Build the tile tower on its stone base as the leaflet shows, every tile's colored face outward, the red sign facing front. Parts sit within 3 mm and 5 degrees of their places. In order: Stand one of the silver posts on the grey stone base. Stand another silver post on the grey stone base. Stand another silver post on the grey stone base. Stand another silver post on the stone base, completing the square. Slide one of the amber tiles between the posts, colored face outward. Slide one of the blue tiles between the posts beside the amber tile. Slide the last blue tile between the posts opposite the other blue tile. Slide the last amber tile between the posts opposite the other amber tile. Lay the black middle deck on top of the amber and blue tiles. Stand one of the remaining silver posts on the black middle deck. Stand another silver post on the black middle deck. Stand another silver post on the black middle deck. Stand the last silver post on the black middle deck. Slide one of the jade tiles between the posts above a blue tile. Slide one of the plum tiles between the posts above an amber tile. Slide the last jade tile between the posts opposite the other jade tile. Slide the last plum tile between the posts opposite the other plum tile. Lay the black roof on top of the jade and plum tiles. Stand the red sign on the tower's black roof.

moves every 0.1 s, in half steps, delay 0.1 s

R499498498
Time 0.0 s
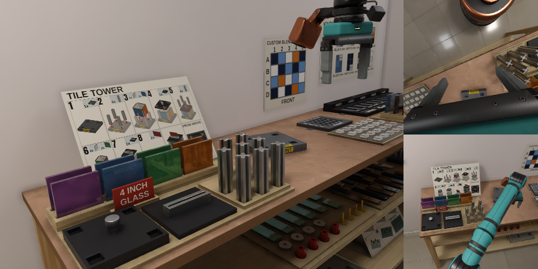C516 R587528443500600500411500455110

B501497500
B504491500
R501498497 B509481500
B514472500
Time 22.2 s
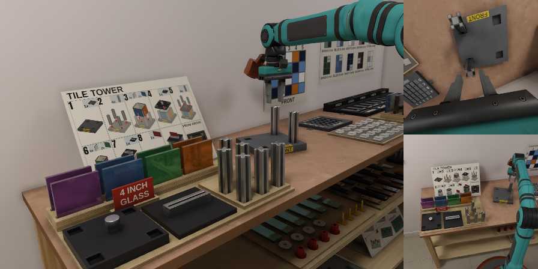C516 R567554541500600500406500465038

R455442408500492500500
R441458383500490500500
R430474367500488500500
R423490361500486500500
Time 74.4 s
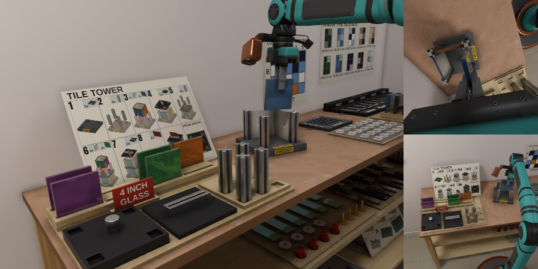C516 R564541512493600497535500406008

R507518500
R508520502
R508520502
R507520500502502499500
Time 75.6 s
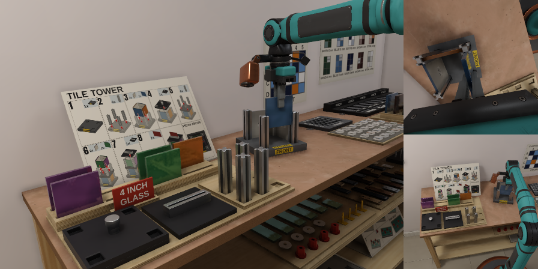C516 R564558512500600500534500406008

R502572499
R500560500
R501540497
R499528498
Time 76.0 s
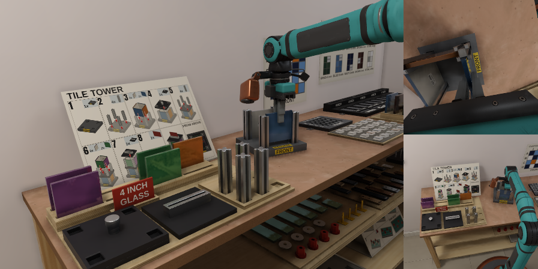C516 R564570512500600500534500406008

hold
R500504500
hold
hold
R502502499500500500518
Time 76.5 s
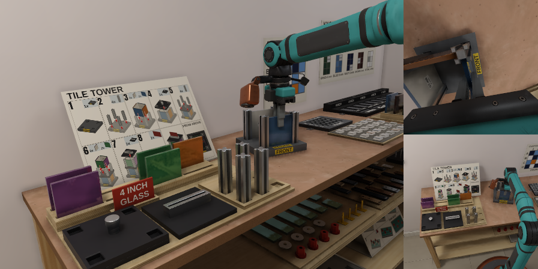C516 R564572512500600500535500406008

hold
hold
hold
R501492497
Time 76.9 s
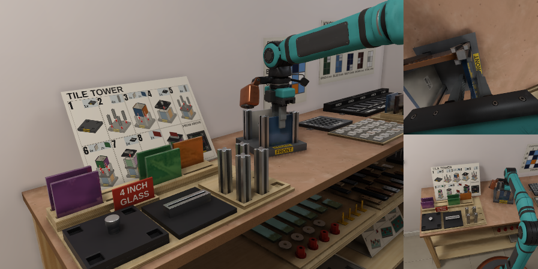C516 R564573512500600500535500406026

R501482497
R501462497
R502438499
R495422496
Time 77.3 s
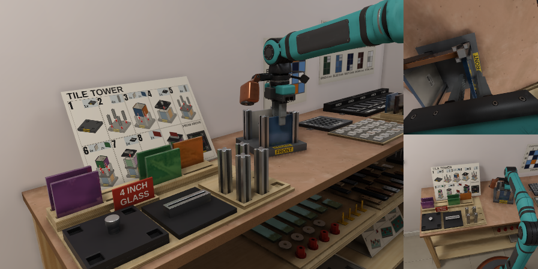C516 R564569512500600500535500406026

R487416492500498500500
R471424481500496500500
R450434469500494500500
R424450455500492500500
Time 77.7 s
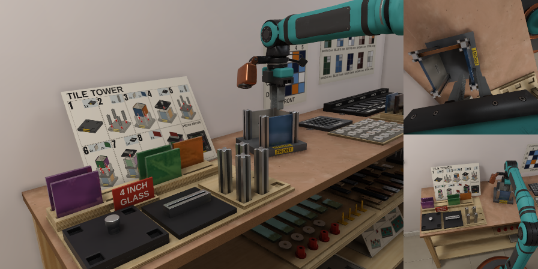C516 R560554509500600500536500407026

R398468441500488500500
R379488432500486500500
R370502426500484500500
R367516423500482500500
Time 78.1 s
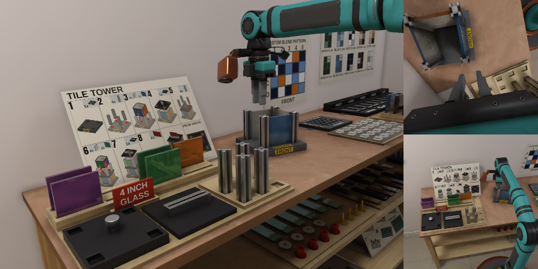C516 R543550500500600500542500409026

R367526423498480501500
R367530423499480503500
R368530422499480503500
R369528424499482503500
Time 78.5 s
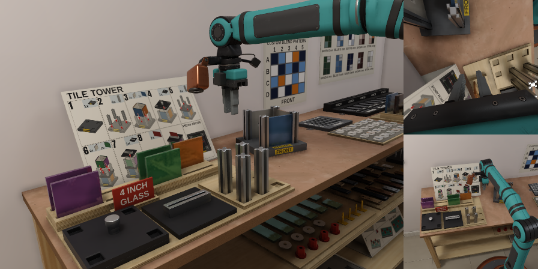C516 R517555485500600501554500416026

R372524425498484501500
R385522433498488501500
R402522440498492501500
R429522456
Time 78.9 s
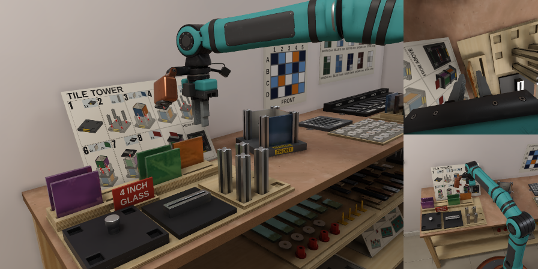C516 R496560473501600500560500420026

R457520471499498503500
R479516487
R494508494
hold
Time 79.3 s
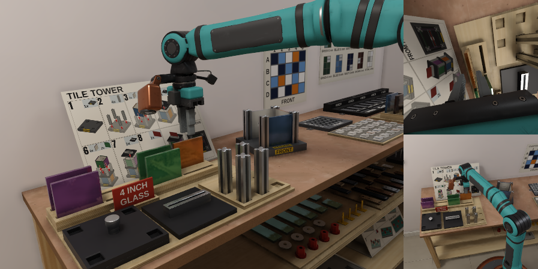C516 R490563470500600500561500421026

hold
hold
R502498499
hold
R503498501
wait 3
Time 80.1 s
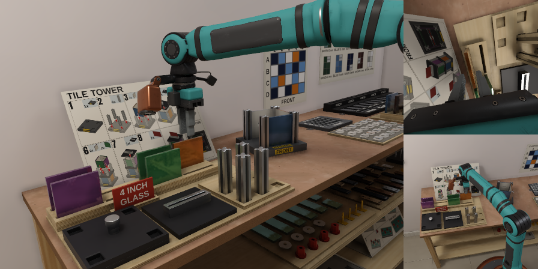C516 R490563470500600500561500421026

R503508498
R504522499
R503544501
R503558501
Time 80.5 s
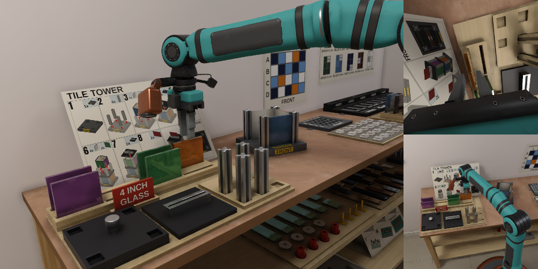C516 R490566470500600500561500421026

R502558499
R502542499
R503522498
hold
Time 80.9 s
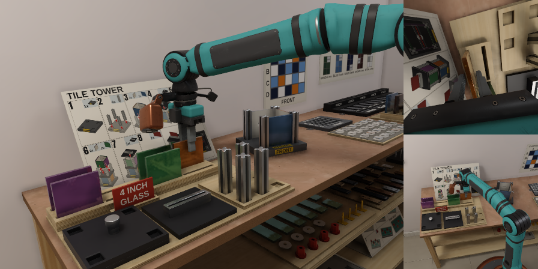C516 R490575470500600500561500421026

hold
hold
hold
R502496499500498500474
hold
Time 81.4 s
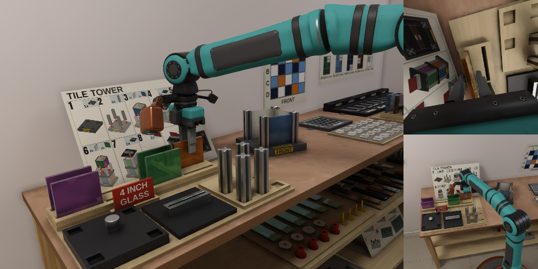C516 R490576470500600500561500421020

hold
hold
R503492501
R503482501
R503464501
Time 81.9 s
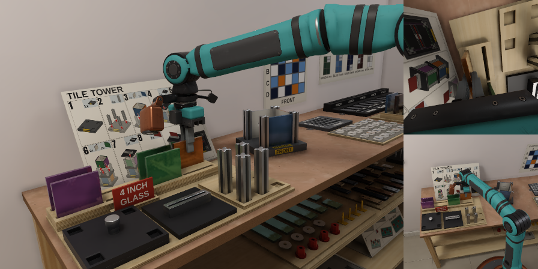C516 R490576470500600500562500421008

R503444498500502500500
R507424503500506500500
R512412511500516500500
R523406528499532503500
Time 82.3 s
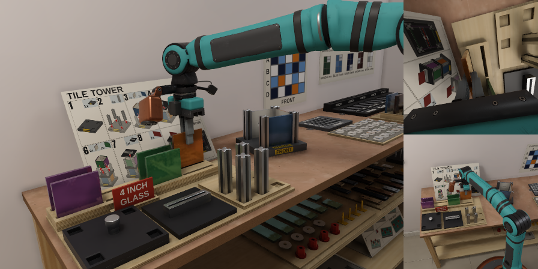C516 R490566470500600500560500420008

R540404545499550503500
R560408564499568503500
R576414577499584503500
R586428585499596503500
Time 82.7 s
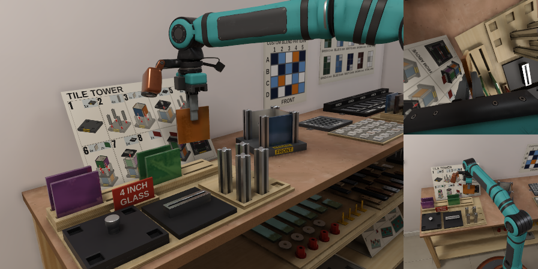C516 R496552477499600499538500407008

R593444584502604503500
R599462583502606503500
R602474581502604503500
R606482583502604503500
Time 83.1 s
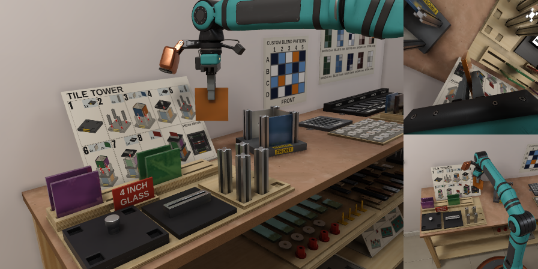C516 R511542491496600500478500402008

R609486586504602502500
R609488586504594502500
R606490583504582499500
R595494573503564501500
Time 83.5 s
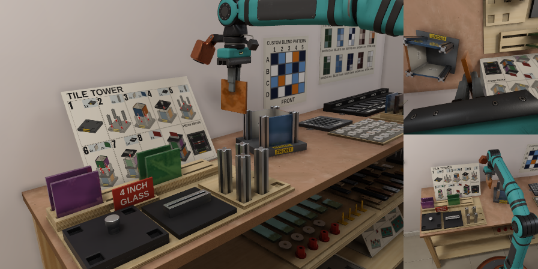C516 R529539506495600504425499434008

R578500563502548499500
R558506547502530499500
R536510529502518499500
R521510513
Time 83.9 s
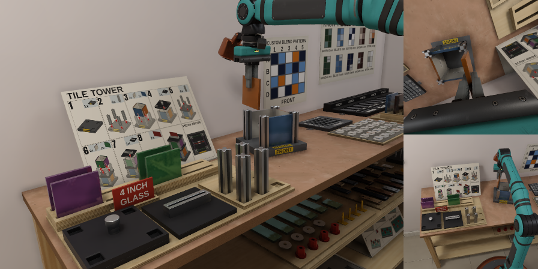C516 R543539518497600506407499462008

R509506503
hold
hold
hold
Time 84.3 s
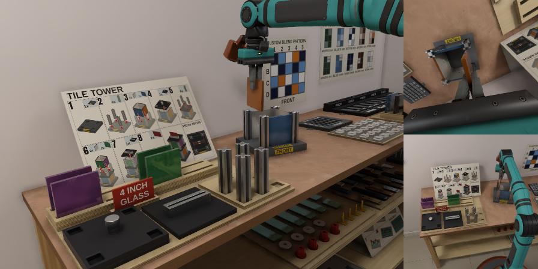C516 R546541520497600506406500465008

R503504498
R504512495
R504520492
R503520491
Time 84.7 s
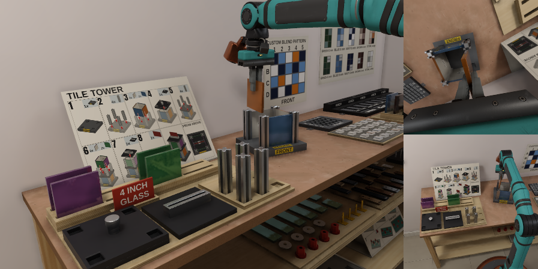C516 R546543520497600506406500465008

R503520491
R503520493
R502522499497500499500
R499526503493500497500
